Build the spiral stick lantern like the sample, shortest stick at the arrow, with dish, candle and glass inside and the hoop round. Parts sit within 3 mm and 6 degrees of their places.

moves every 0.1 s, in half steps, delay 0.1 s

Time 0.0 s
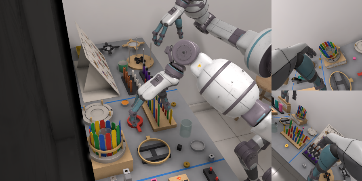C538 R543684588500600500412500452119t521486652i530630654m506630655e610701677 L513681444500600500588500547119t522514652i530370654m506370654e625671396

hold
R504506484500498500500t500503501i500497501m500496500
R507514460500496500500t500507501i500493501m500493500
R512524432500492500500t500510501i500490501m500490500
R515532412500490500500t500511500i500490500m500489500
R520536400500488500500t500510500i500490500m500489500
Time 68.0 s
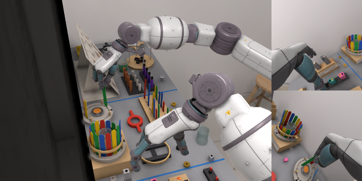C538 R459697507481598503426488434000t521548652i525564655m509556579e596662541 L517666382500600500596500527119t522514652i530370654m506370654e614663315

R431506484499478504500
R447518488499484502500
R461534489501490503500
R480544496502494501500
R494540500
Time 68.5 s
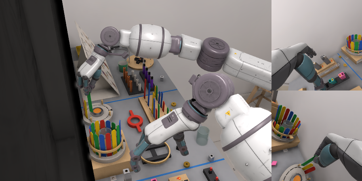C538 R447703503479598500436486424000t521548652i525564655m509556579e582668520 L517666382500600500596500527119t522514652i530370654m506370654e614663315

R501524503
R501506503501502503500
hold
hold
R494510500
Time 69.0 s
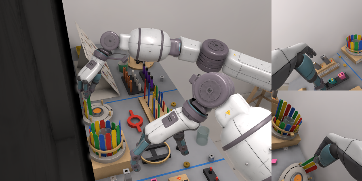C538 R447706503479598501436486424000t521548652i525564655m509556579e583670522 L517666382500600500596500527119t522514652i530370654m506370654e614663315

R488520502
R491526501
R496526499
R498520499
R499518497
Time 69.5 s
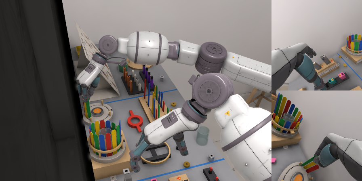C538 R445711503479598501436487424000t521548652i525564655m509556579e581672521 L517666382500600500596500527119t522514652i530370654m506370654e614663315

R498518495
R498520495
hold
R498504499
hold
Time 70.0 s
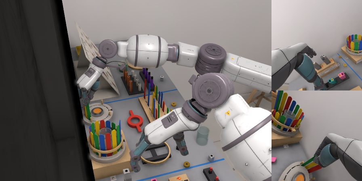C538 R445715503479598501436486424000t521548652i525564655m509556579e581674521 L517666382500600500596500527119t522514652i530370654m506370654e614663315

hold
hold
R503504503t502510498i501491497
R504510506t501504499i500496499
R504510506t500499500i501500500
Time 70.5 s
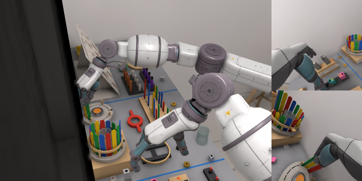C538 R445715503479598501436487424000t521547653i525565655m509556579e582674522 L517666382500600500596500527119t522514652i530370654m506370654e614663315

R503508503i501500500
Ri500501500
Rt500500499i499502500
R500498500t500499499i499504500
R500492500t501495500i499512500m500499503
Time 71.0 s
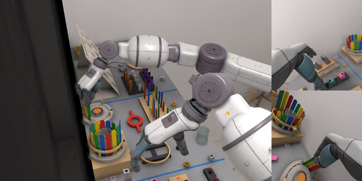C538 R445716504479598501436486424000t521543653i526563655m509556579e582675523 L517666382500600500596500527119t522514652i530370654m506370654e614663315

R500476500t501491500i498516498m500499507
R504460501i498516498m500500507
R521456502500506500500t500497500i499508500m500499505
R540462503502512501500t500501501i500501502m500500503
R560474506504518501500t500503500i500498501m500500503
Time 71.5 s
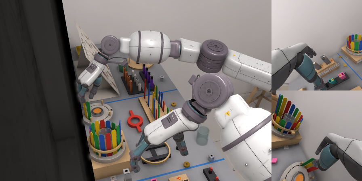C538 R449708504479598502433487427011t522536653i524580655m509555587e587669530 L517666382500600500596500527119t522514652i530370654m506370654e614663315

R573488505504520501500
R583498502504522501500m499500503
R594498502505526504500t500501500e588484599
R605496500505530504500m500500502e592492594
R613496502505532504500m500500502
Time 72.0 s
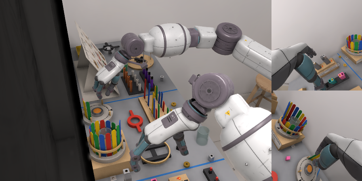C538 R470706505477597511419487443007t522539653i524578655m508555591e609664556 L517666382500600500596500527119t522514652i530370654m506370654e614663315

R615496502506534502500
R614498504507534503500m500499502
R613498503508534501500
R612498505506534500500
R612496505506534500500e551532539
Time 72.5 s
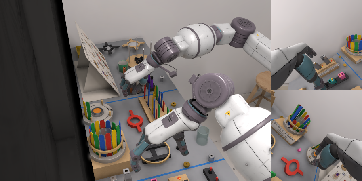C538 R500705506478595523406486468007t522539653i524578655m509554593e628667571 L517666382500600500596500527119t522514652i530370654m506370654e614663315

R607498506508532501500
R599500505508530501500
R572510503506522500500
R546518503503514497500
R521518502501508496500
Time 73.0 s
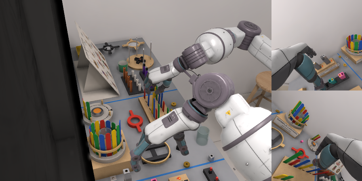C538 R521706507481593531402484488007t522539653i524578655m509554593e636674577 L517666382500600500596500527119t522514652i530370654m506370654e614663315

hold
hold
hold
R500514500t500501500i500499500
R498528499t500504500i500496500
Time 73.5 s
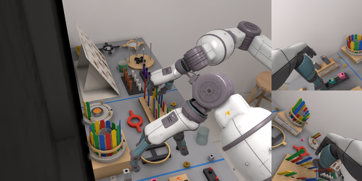C538 R522708507482593531402485489007t522539653i524578655m509554593e636674577 L517666382500600500596500527119t522514652i530370654m506370654e614663315

R497538501
R498538499t499504500i500496500
R500528500t500504500i501496500
R500516500i501496500
R500508500t500504500i501496500
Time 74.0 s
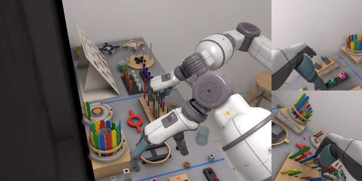C538 R522716507482593532402485489000t522545653i525571655m509554593e636676578 L517666382500600500596500527119t522514652i530370654m506370654e614663315

R500502500t500504500i500496500
R500486500t500504500i500496500
R500470500t500504500i500496500
R500458500500498500500t500501499i500498499
R498450499502494501500t500505498i501494498m500500497
